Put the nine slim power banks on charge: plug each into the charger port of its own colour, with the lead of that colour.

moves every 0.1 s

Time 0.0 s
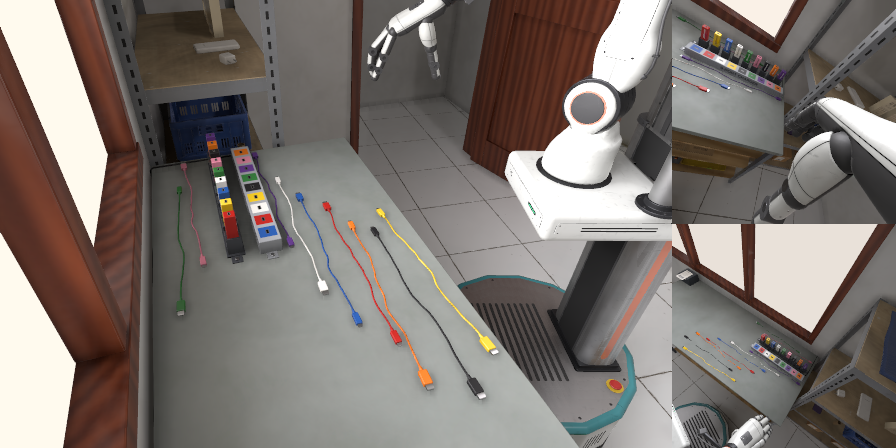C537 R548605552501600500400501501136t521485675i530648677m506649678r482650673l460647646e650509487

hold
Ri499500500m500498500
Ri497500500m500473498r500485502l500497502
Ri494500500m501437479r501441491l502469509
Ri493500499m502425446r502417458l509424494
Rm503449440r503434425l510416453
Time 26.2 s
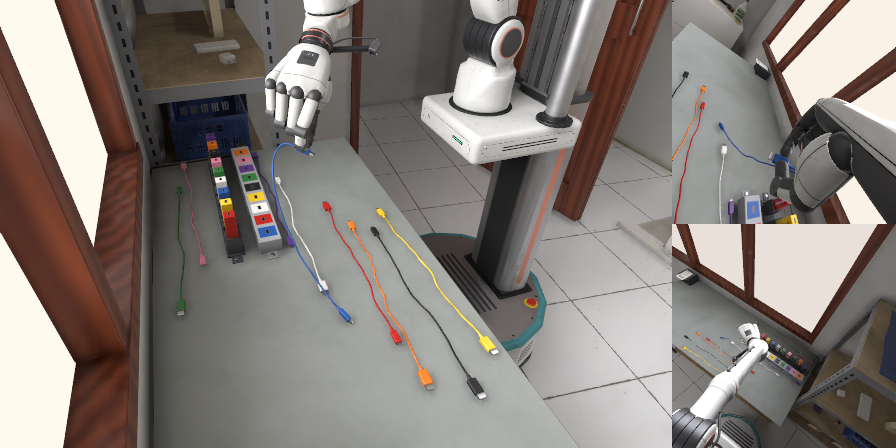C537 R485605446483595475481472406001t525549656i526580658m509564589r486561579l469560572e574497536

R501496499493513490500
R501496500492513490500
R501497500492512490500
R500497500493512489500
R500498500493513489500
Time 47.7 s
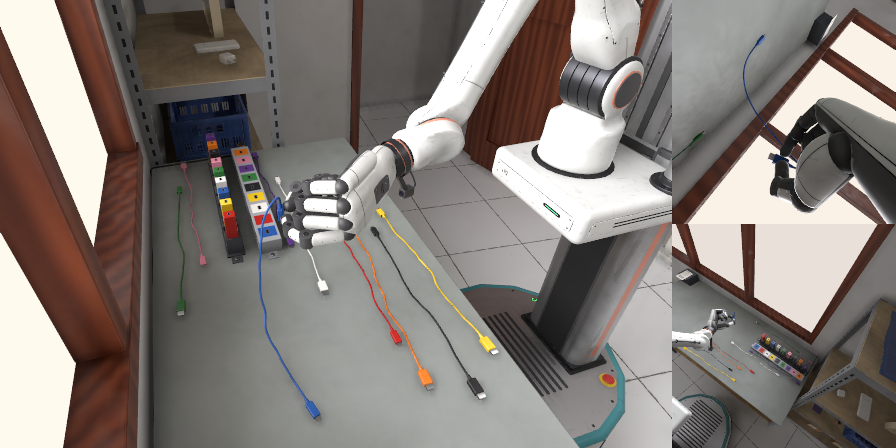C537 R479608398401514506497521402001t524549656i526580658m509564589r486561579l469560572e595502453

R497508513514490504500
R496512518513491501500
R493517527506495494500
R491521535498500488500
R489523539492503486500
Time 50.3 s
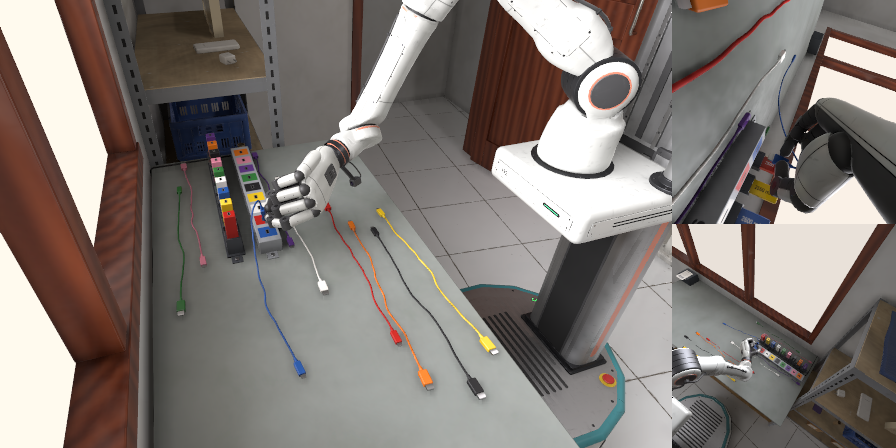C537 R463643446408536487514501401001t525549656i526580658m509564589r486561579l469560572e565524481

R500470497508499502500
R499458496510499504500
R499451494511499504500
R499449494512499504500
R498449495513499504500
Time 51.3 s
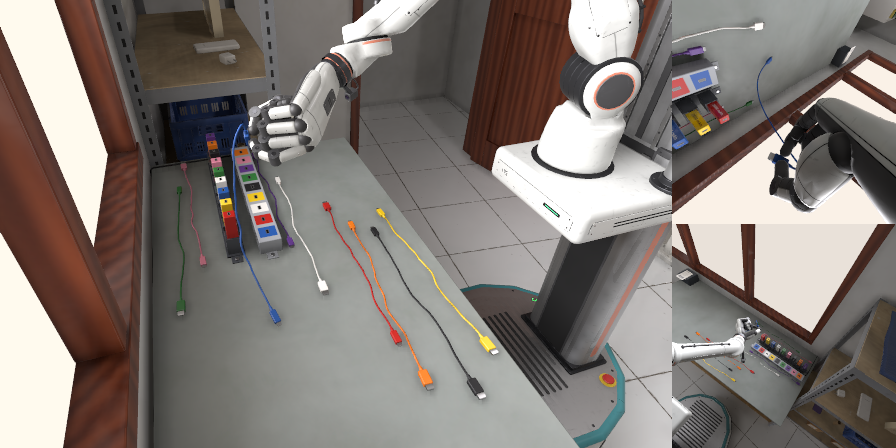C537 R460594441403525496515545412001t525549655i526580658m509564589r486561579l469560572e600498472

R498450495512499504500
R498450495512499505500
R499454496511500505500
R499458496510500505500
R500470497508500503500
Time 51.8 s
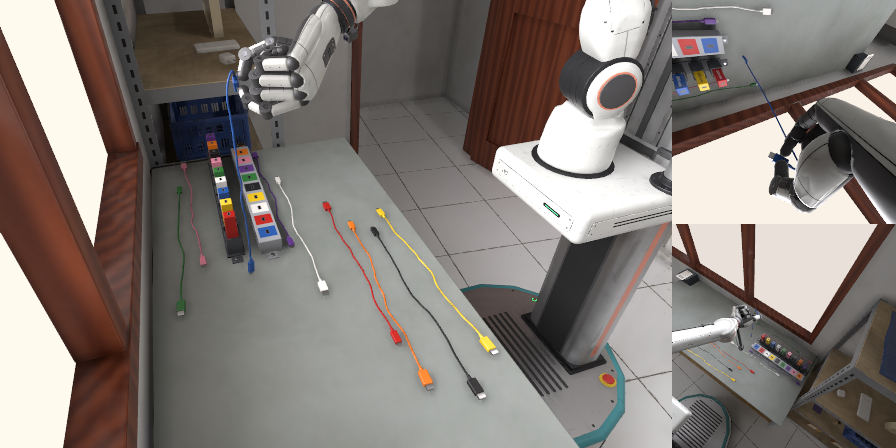C537 R459568439401517499512564424001t526549655i526580658m509564589r486561579l469560572e613494471

R500481498505500502500
R500492499
hold
hold
hold
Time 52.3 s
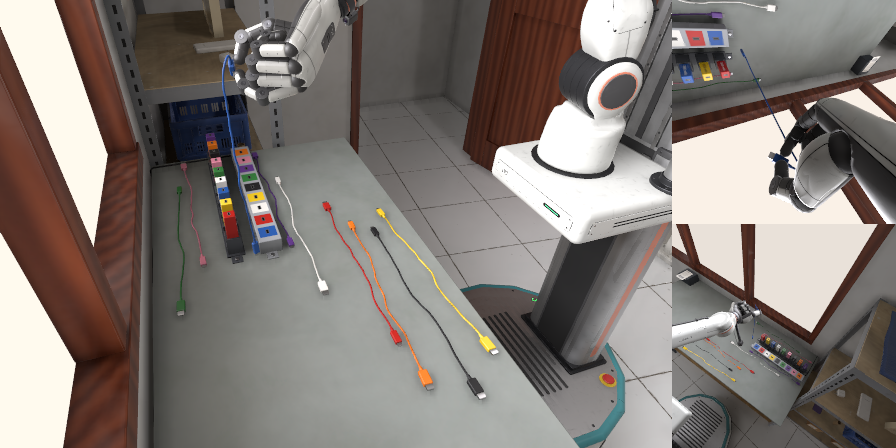C537 R458563438401515500510567427001t526549655i526580658m509564589r486561579l469560572e615493471

hold
hold
R502499502
hold
R501499501
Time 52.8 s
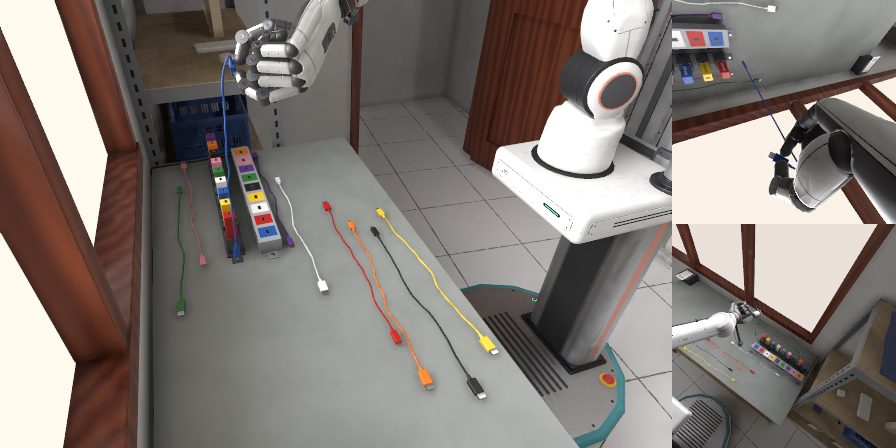C537 R459563438401515500510567427001t526549655i526580658m509564589r486561579l469560572e615493471

hold
hold
hold
Rt501516492i502486492 B500502500
B500508500
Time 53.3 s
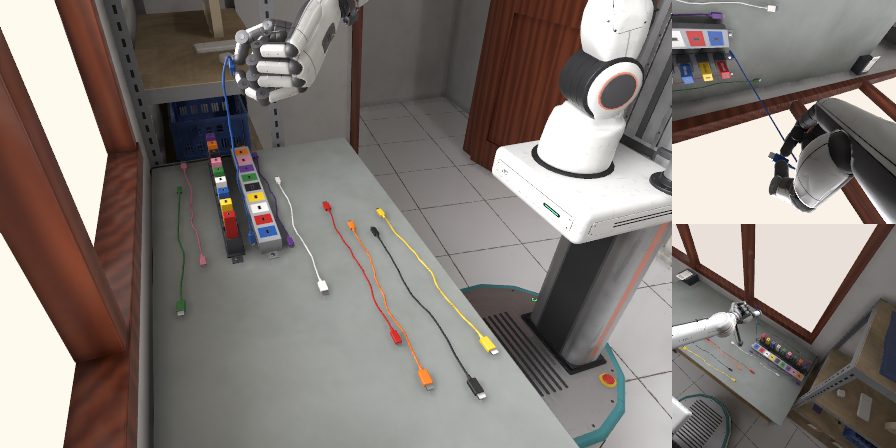C537 R459563438401515500510567427001t526549655i526580658m509564589r486561579l469560572e615493470

B500519500
B500531500
B500542500
B501550500
B501557500
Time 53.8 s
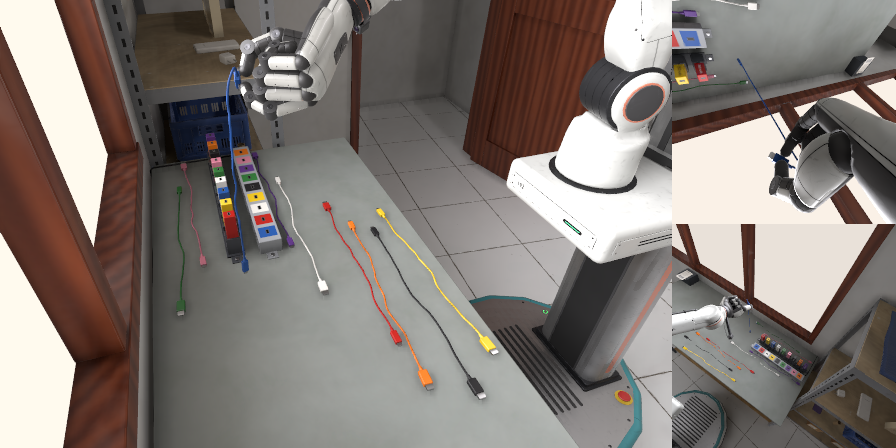C537 R463563424401516500511567427001t525549655i526580658m509564589r486561579l469560572e620493453

B500562500
B500565499
R502499500 B501566499
B501565500
B500561500
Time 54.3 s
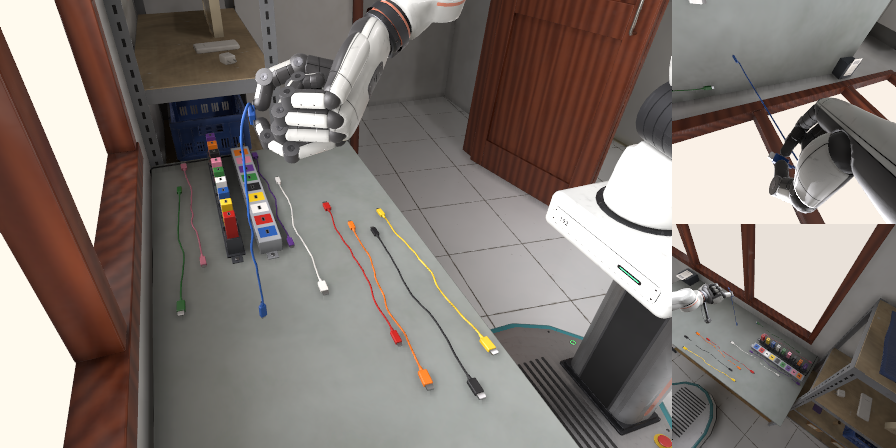C537 R475564387401515500510567427001t525549655i526580658m509564589r486561579l469560572e631493420

B500555500
B500548500
B501540500
B500530500
B500519500
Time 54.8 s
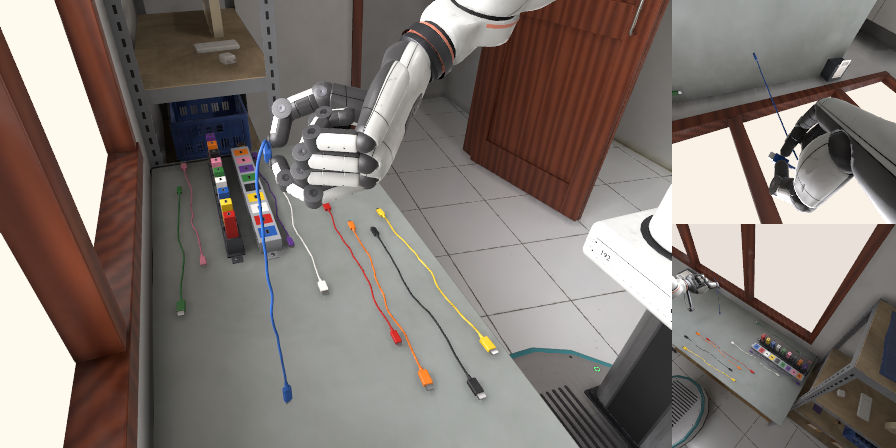C537 R482564364401515500510568427001t525549655i526580658m509564589r486561579l469560572e638493397

hold
hold
hold
hold
Rt500515492
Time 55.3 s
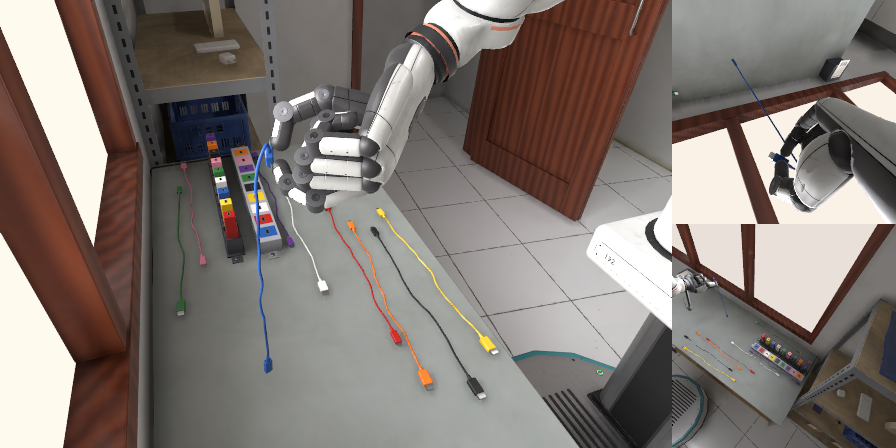C537 R482564363401515500510567427001t525549655i526580658m509564589r486561579l469560572e639493395

hold
hold
hold
hold
hold
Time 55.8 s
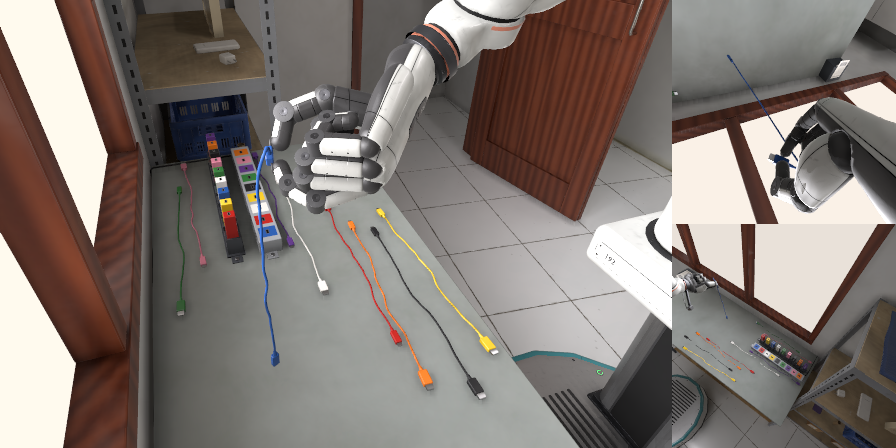C537 R482564363401515500510567427001t524549655i526580658m509564589r486561579l469560572e639493395

hold
hold
hold
hold
hold
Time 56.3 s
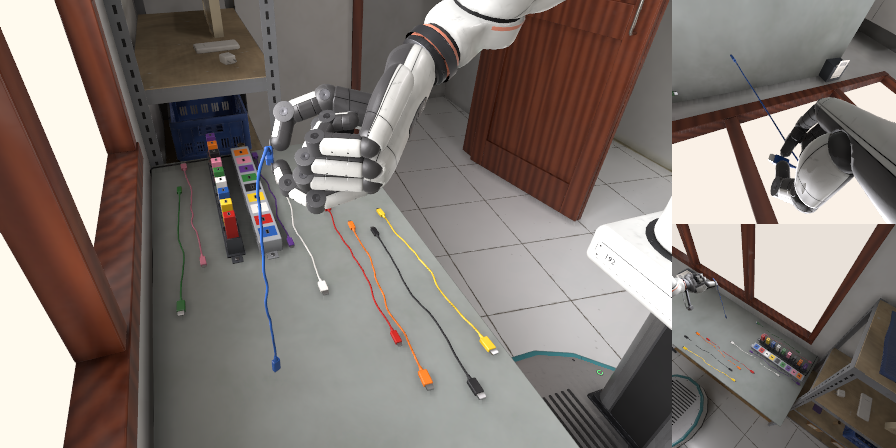C537 R482564363401515500510567427001t523549655i526580658m509564589r486561579l469560572e639493395

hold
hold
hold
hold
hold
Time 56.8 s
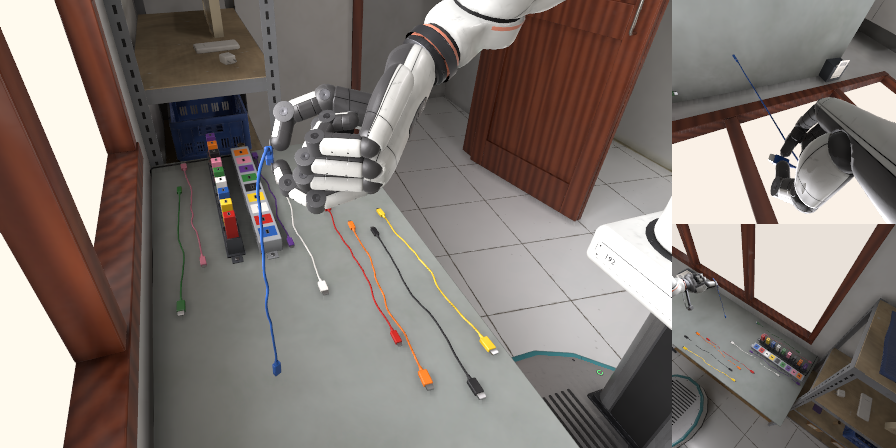C537 R482564363401515500510567427001t523549655i526580658m509564589r486561579l469560572e639493395

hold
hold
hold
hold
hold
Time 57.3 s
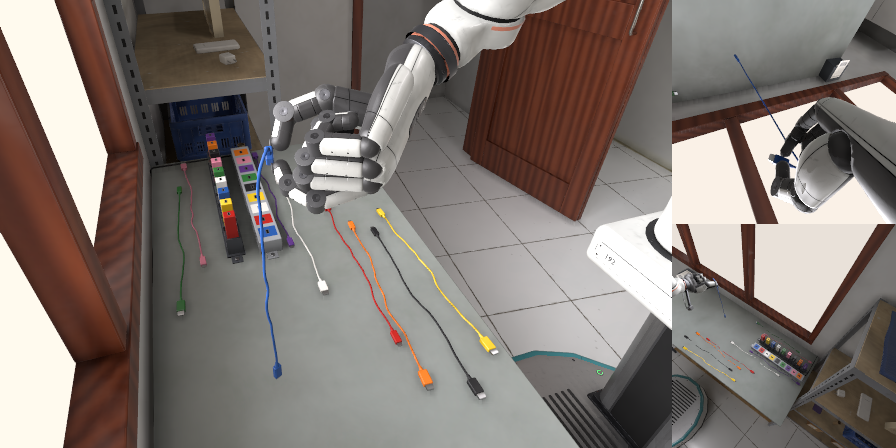C537 R482564363401515500510567427001t523549655i526580658m509564589r486561579l469560572e639493395

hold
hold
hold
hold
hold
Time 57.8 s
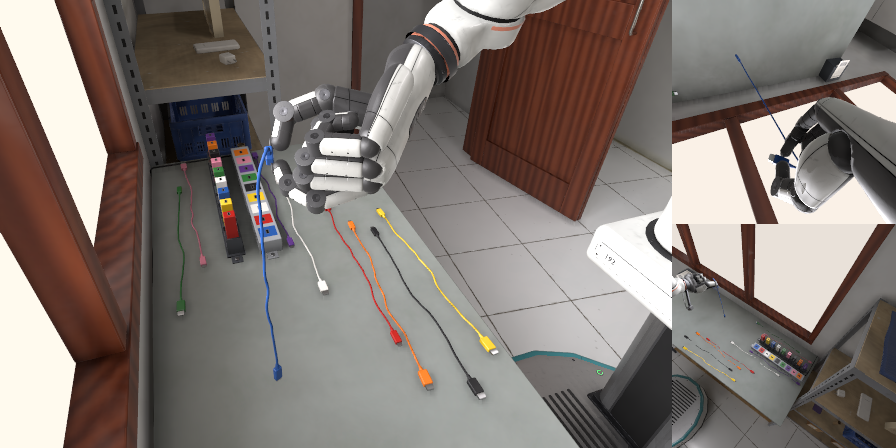C537 R482564363401515500510567427001t523549655i526580658m509564589r486561579l469560572e639493395

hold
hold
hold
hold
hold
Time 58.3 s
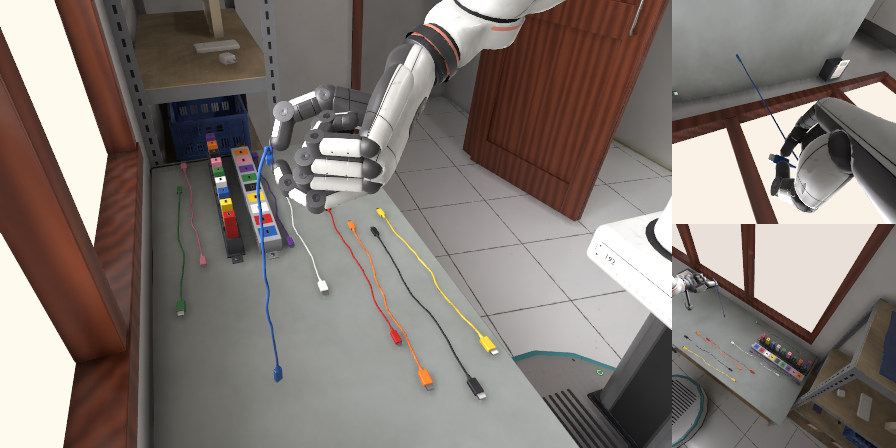C537 R482564363401515500510567427001t523549655i526580658m509564589r486561579l469560572e639493395

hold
R501499501500498501500
R501499501499496502500
R501500502498493503500
R501500502498490505500
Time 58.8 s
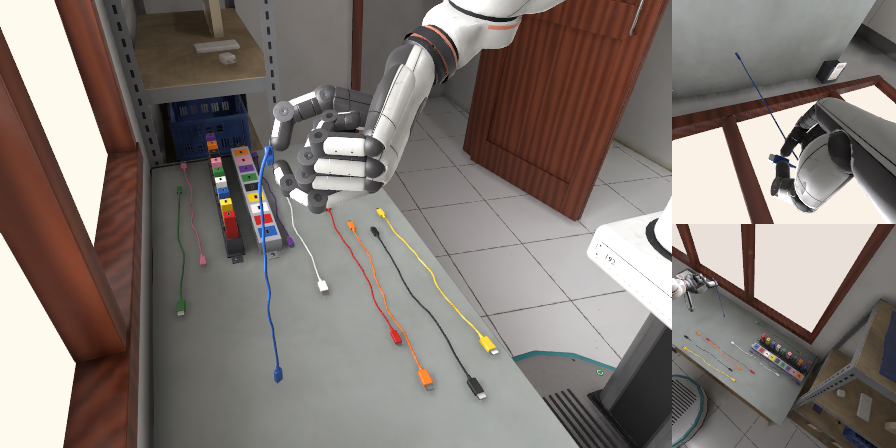C537 R483563362401514496512567427001t523549655i526580658m509564589r486561579l469560572e638493395

R501500502498488507500
R501500502498487509500
R501500502498487509500
R500500502497487509500
R500500502497487509500
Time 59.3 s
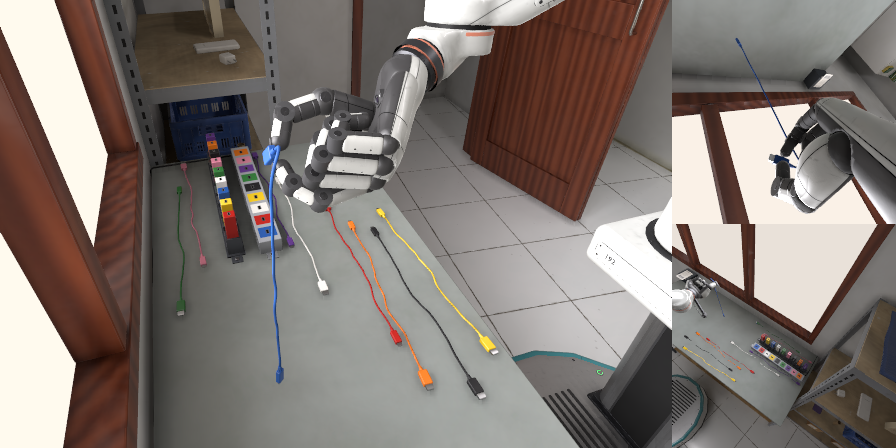C537 R483563361404498471521566428001t523549655i526580658m509564589r486561579l469560572e632495398

R500500502497488509500
R501500502498492507500
R501500501499495505500
hold
R501499500t504516492
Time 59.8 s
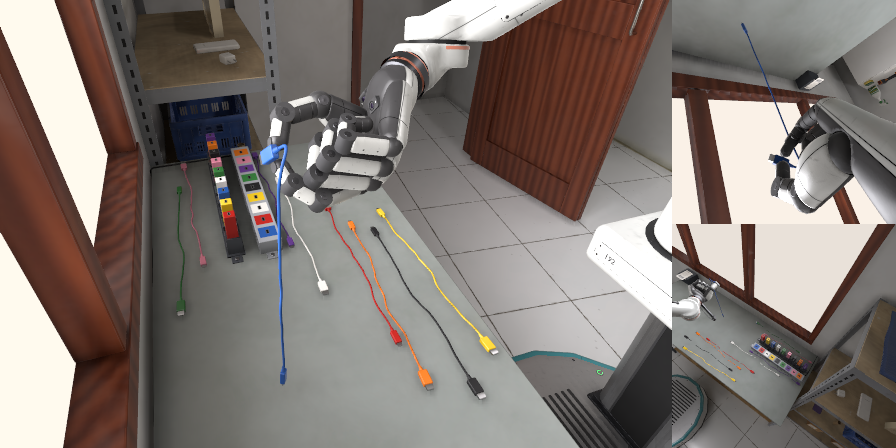C537 R483563361410487458523566429001t523549655i526580658m509564589r486561579l469560572e626497400

hold
hold
hold
hold
hold
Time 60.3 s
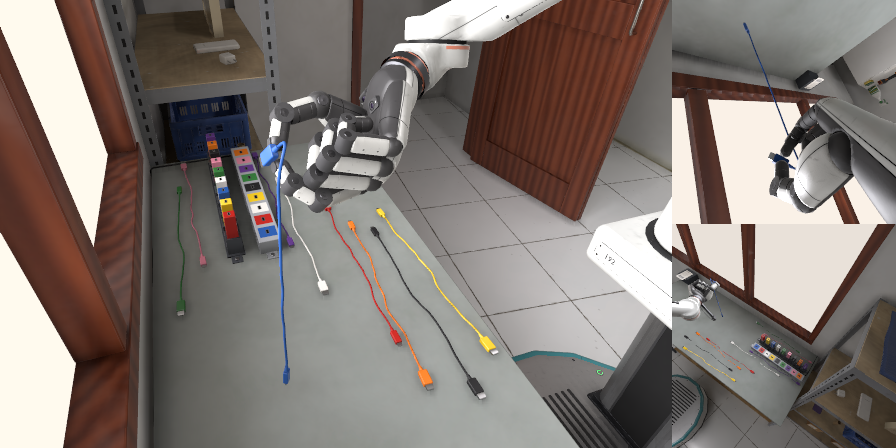C537 R483563361410487458523566429001t525549655i526580658m509564589r486561579l469560572e626497400

hold
hold
hold
R501499500500498500500
R501499499499495500500
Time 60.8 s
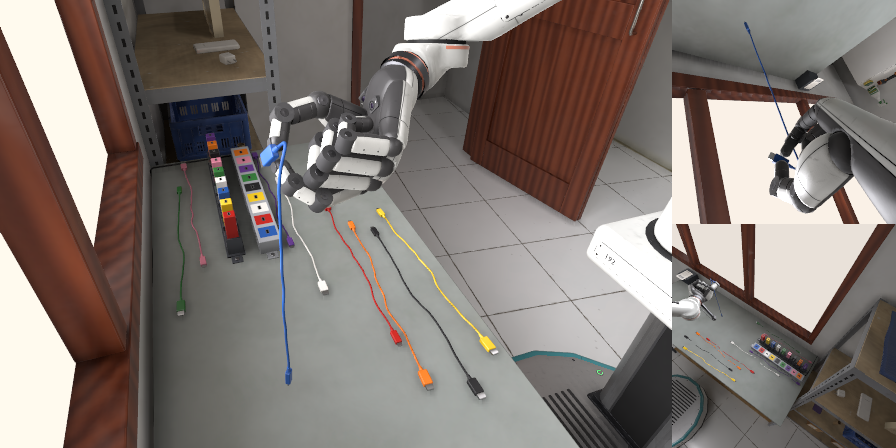C537 R483563361410487458524566429001t525549655i526580658m509564589r486561579l469560572e626497400

R501499499499489501500
R502501499499484501500
R500509506499483501500
R498517514499484501500
R496525523499490501500
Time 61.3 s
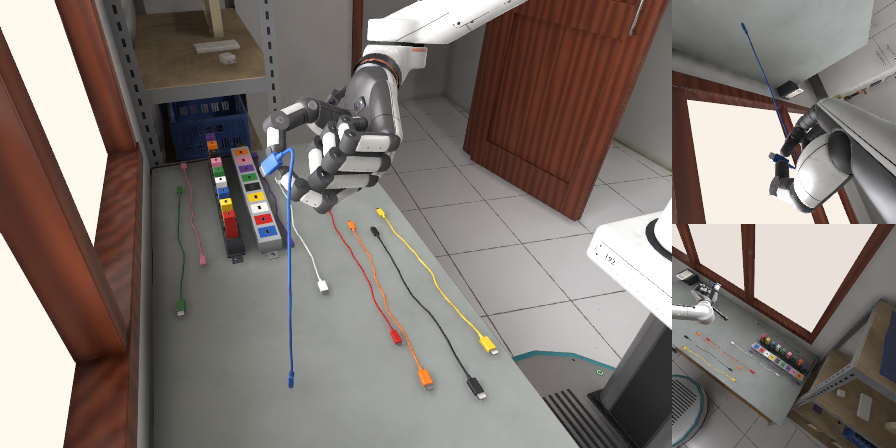C537 R484566362424486437541565436001t525549655i526580658m509564589r486561579l469560572e613504405

R495530529499495500500
R495532530499499499500t501516492
R494532530499501499500
R494531529499502499500
R495531530499502498500
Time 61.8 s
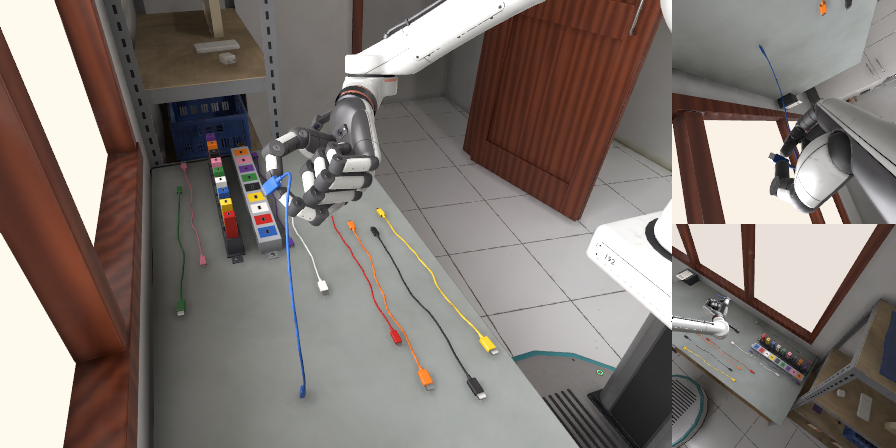C537 R481582376426485434544563437001t525549655i526580658m509564589r486561579l469560572e600514414

R495530530
R495530530499501499500
R494531529499502498500
R495531529499502498500
R495530530498503497500
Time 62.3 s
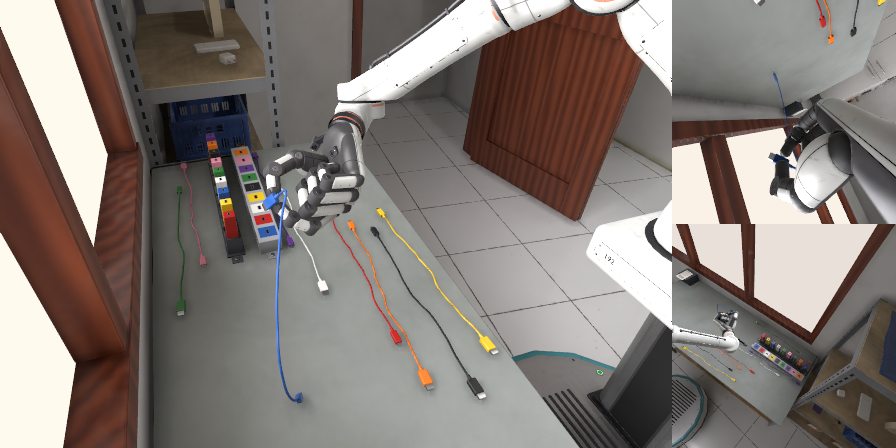C537 R477601394425486436545560434001t525549655i526580658m509564589r486561579l469560572e592526423

R494530532497505495500
R494529534495507492500
R494528535494508489500
R494526534493509488500
R494524533492510487500
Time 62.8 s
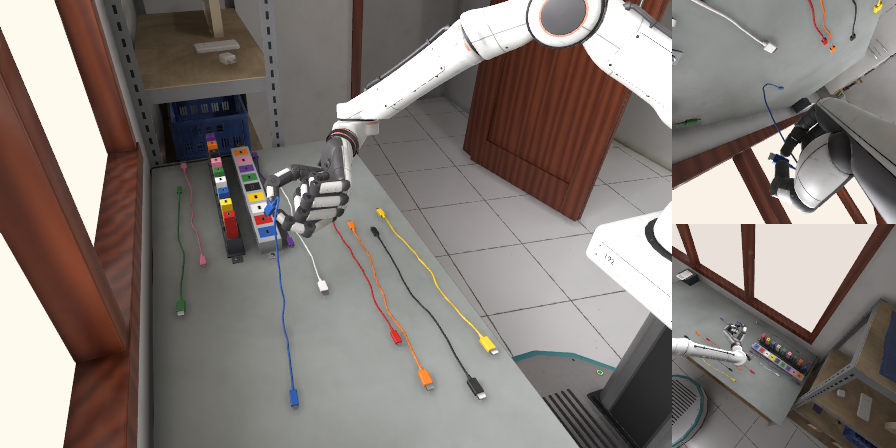C537 R473617413416494446546546424001t524549655i526580658m509564589r486561579l469560572e587539433

R494523532492511487500
R494522532493511487500
R494522531493510487500
R494522530492510487500
R494521528492510488500
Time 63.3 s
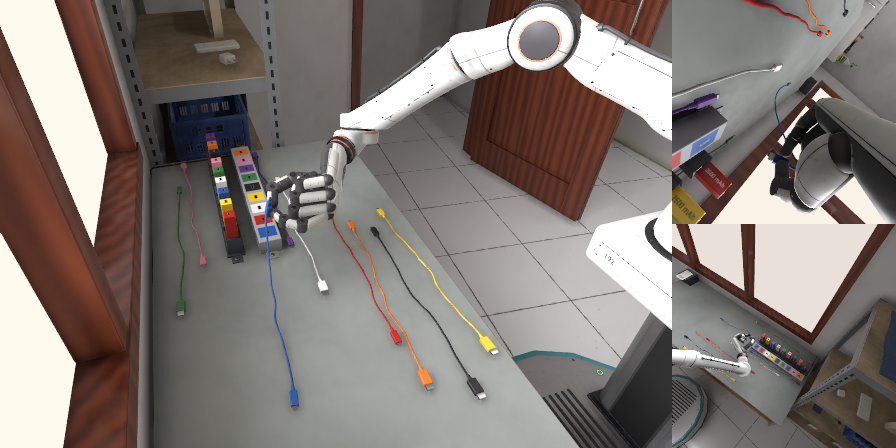C537 R468631432408509462539522411001t524549655i526580658m509564589r486561579l469560572e585551441

R493520526492510488500
R492520525492510488500
R492519522493510488500
R495513515495507491500
R498505508498504496500
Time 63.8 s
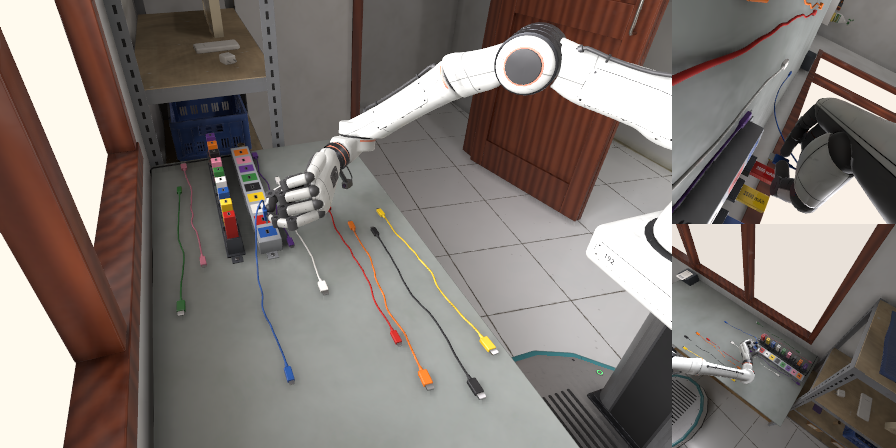C537 R464643445407525475527502404001t524549655i526580658m509564589r486561579l469560572e584562445

R500501504
R501499501500501500500
R501499499
hold
hold
hold
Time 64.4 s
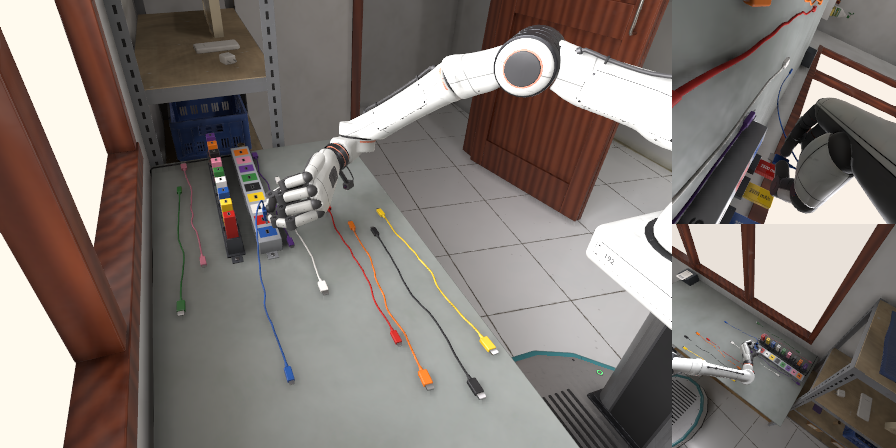C537 R464644446406526476525501403001t524549655i526580658m509564589r486561579l469560572e585562446

R501498499
R501497499
hold
R501498499
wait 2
Rt502522488i505479487m500500501
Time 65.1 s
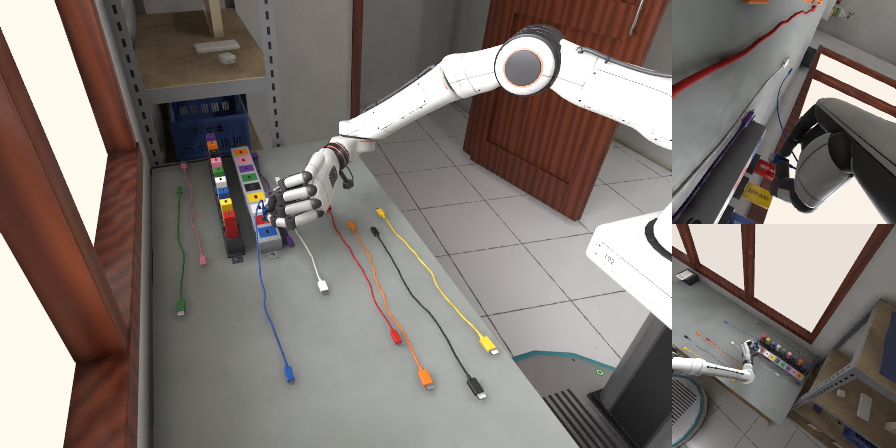C537 R463643446406526476525501403001t524549655i526580658m509564589r486561579l469560572e585562445

Rt503527485i506475483
Rt503528485i506474483
hold
Rt504528484
hold
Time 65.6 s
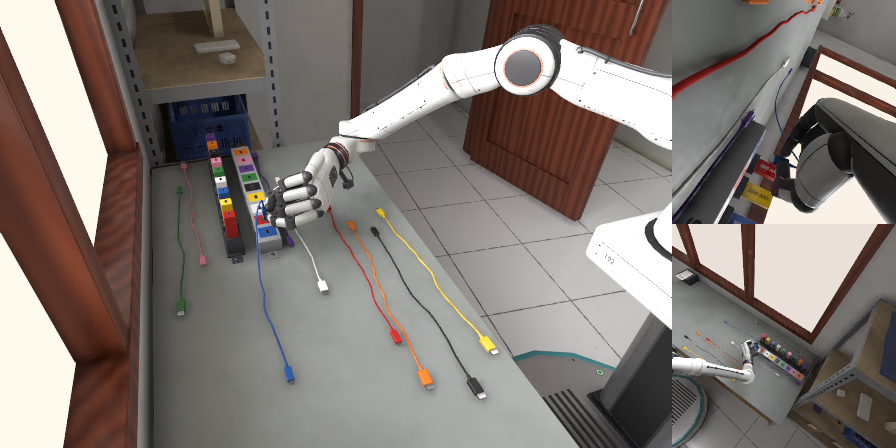C537 R463643446406526476525501403001t523549656i526580658m509564589r486561579l469560572e585562445

R501500499500500499500
R501504498498499496500
R501509496497498493500
R501512497498499494500
R501510498
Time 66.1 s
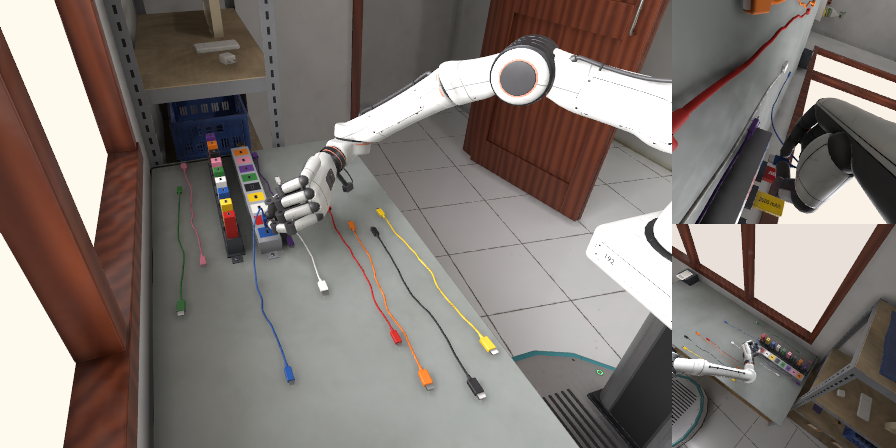C537 R464648445409533474526496404001t523549656i526580658m509564589r486561579l469560572e584566445

R501506499500500500500
R501503500
R501501500
R502500500
R502501500
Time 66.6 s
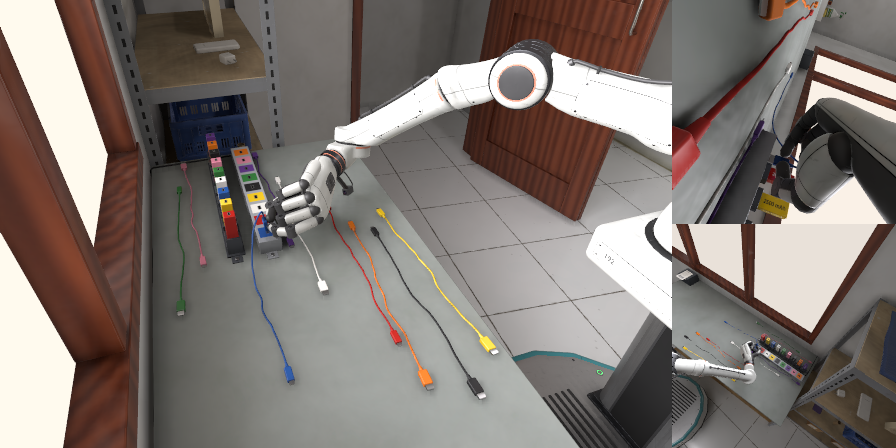C537 R464650445409533474527496404001t523549656i526580658m509564589r486561579l469560572e583568446

R502501501
R503501501
hold
hold
hold
R501502500
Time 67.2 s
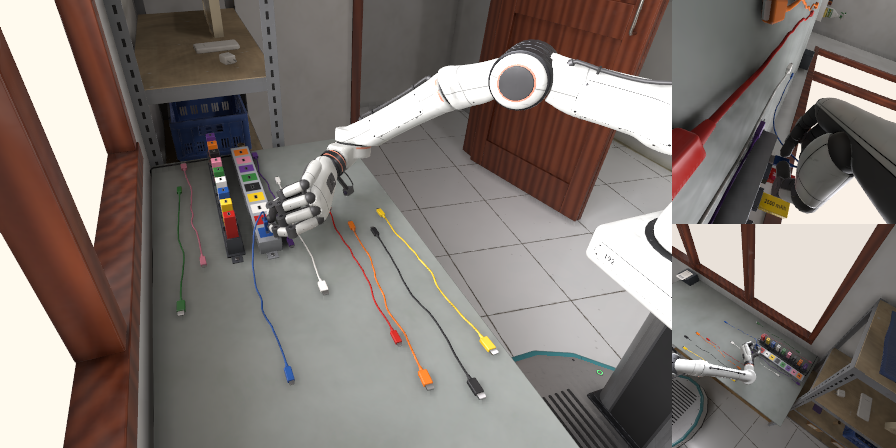C537 R464650445409533474527496404001t522550656i526580658m509564589r486561579l469560572e583568446

R501503500t506528483m500500499
R501504500
R501505500
R501506500
R501506500
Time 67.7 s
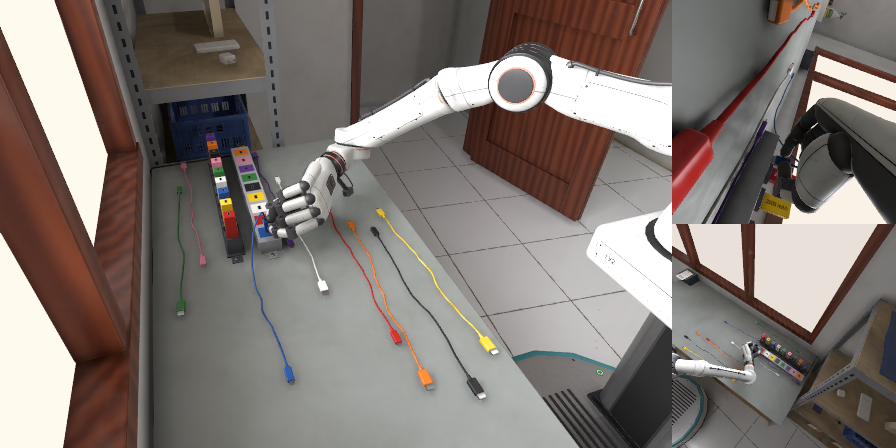C537 R464651445409532474527496404001t521550655i526580658m509564589r486561579l469560572e583570446

hold
hold
R501505501500500498500
R501506501501500496500
R501506501501500496500
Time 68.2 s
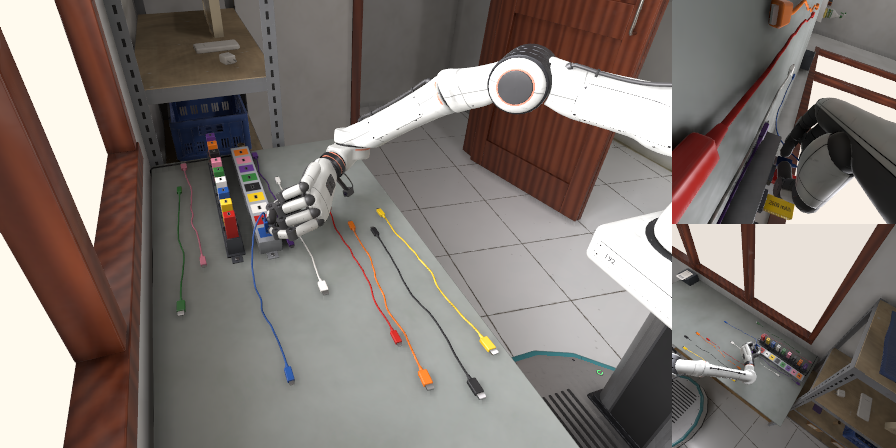C537 R464652445410535474527496404001t520550655i526580659m509564589r486561579l469560572e583570446

R501503501501500497500
R501503501501500496500
R501504501501500496500t509527484
R501505501
hold
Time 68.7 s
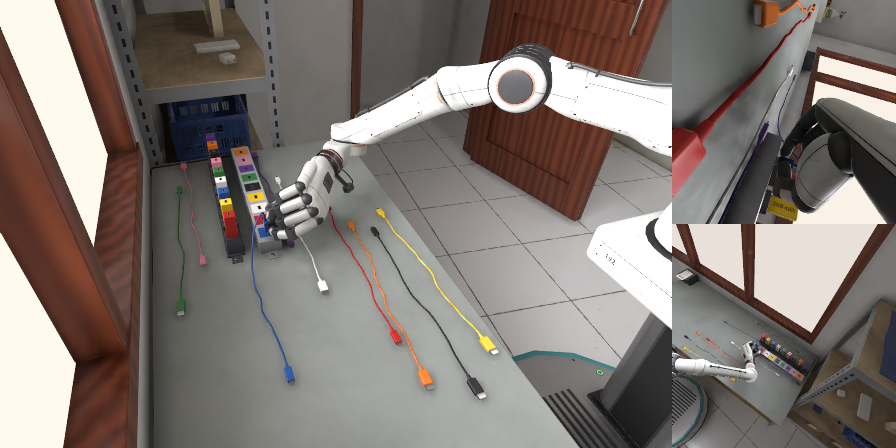C537 R464653445412540474527496404001t521550655i525580659m509564589r486561579l469560572e583570445

hold
hold
R502505500
hold
R502506499
hold
